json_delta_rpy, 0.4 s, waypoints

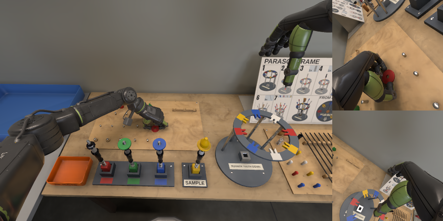R 423 -254 412, 0 0 -100, 100 0 0, 96, tips 15 -12 123, 21 106 124, 4 106 125, -13 107 122, -28 104 102. L 527 47 -1, 0 0 -100, 2 100 0, 20, tips 17 -21 106, 17 -69 107, 6 -43 73, -10 -40 65, -21 -39 59. Base. Head 0 49. Camera 101 -2 618, 66 0 -75, 0 -100 0

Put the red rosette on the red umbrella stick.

{"right": {"position": {"x": 0.3, "y": 0.1, "z": 0.0}, "rotation": {"roll": -0.1, "pitch": 0.0, "yaw": 0.0}}, "left": {"position": {"x": -25.4, "y": 24.9, "z": 67.3}, "rotation": {"roll": -0.3, "pitch": -0.1, "yaw": 1.9}, "grip": 0.05, "thumb": {"thumb_x": -0.3, "thumb_y": -3.7, "thumb_z": -0.9}, "index": {"index_x": 1.0, "index_y": 5.0, "index_z": -1.0}, "middle": {"middle_x": 0.0, "middle_y": 0.0, "middle_z": -4.6}, "ring": {"ring_x": 0.0, "ring_y": 0.3, "ring_z": -4.1}, "little": {"little_x": 1.0, "little_y": 0.0, "little_z": -3.0}}, "base": {"forward": 0.0, "left": 0.1, "turn_left": 0.0}}
